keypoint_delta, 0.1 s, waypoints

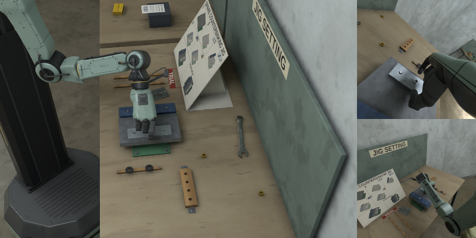R -110 1158 1124, -3 100 -2, 15 -1 -99, 35, tips 18 19 134, 21 93 135, 8 53 78, -13 50 70. Base. Camera 1223, 0 70 72, 100 0 0

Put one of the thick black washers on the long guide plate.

R495490485496500488504500512t503509498i501492499m500499508r500499507 B500500500
